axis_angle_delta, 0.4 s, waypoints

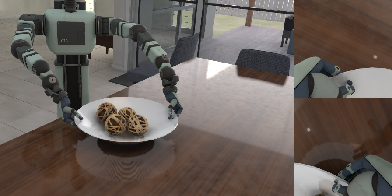R 703 25 74, 57 81 -17, -2 -20 -98, 3, tips 13 33 103, 18 46 105, 5 51 105, -10 53 101. L 729 406 76, 67 -50 -54, -5 -77 64, 0, tips 14 -33 104, 18 -46 105, 4 -44 105, -11 -42 103. Camera 1929 -2 669, -90 22 -37, 22 97 5

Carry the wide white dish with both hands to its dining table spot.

right position: -0.9 1.3 3.0; rotation: 0.84 -0.42 0.35 1.4; gripper: 0.0; thumb: 0.8 3.5 -2.3; index: -0.2 -2.1 -1.2; middle: -0.1 -1.4 -0.8; ring: 0.0 -0.5 -0.2
left position: -1.1 1.3 3.0; rotation: 0.15 -0.74 0.65 0.8; thumb: 0.4 -3.6 -2.4; index: -0.3 2.5 -1.4; middle: 0.1 1.3 -0.8; ring: 0.2 0.9 -0.5
